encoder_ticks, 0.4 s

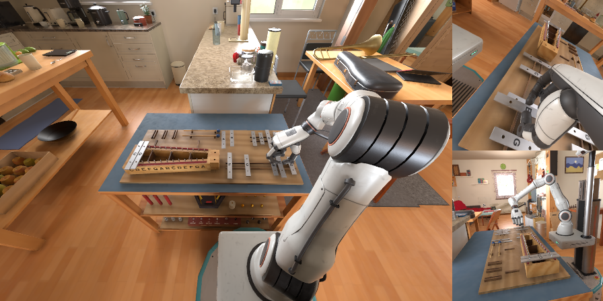R joints 28 17 104 -2 103 -154, 458 -99 768, -16 2 -99, 5 100 1, 4, tips 24 47 154, 26 84 156, 9 61 92, -14 58 83, -31 58 75. Torso joints 284. Base. Head 0 48. Camera 20 155 1349, 67 0 -74, 0 -100 0
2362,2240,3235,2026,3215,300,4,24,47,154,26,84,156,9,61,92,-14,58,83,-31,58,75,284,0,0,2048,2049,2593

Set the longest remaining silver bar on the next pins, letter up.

2253,2162,3280,2084,3186,411,0,25,59,149,27,74,151,9,63,90,-15,60,80,-30,59,72,284,0,0,2048,2050,2594
